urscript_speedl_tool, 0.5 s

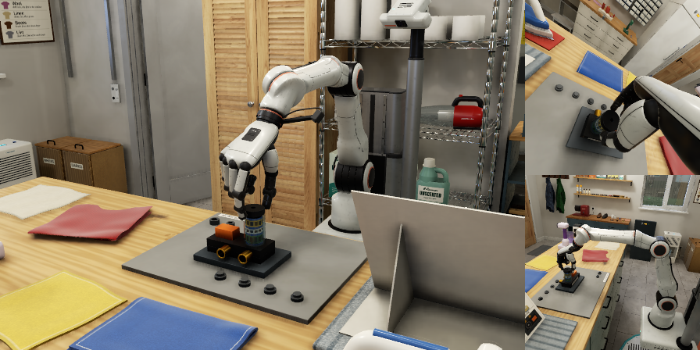R -27 422 1158, 0 100 1, -67 1 -74, 36, tips 21 27 176, 21 107 179, 9 62 105, -14 57 93, -30 56 84. Base. Camera 578, -1 29 96, 100 2 0

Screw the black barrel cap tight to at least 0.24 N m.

speedl(in_tool([-0.002, -0.002, 0.001, 0.00, 0.00, -1.18]), a=5)
rq_move(186)
set_thumb([0.000, 0.000, 0.000])
set_index([0.000, 0.000, 0.000])
set_middle([0.000, 0.000, 0.000])
set_ring([0.000, 0.000, 0.000])
set_little([0.000, 0.000, 0.000])
set_base([0.000, 0.000, 0.000])
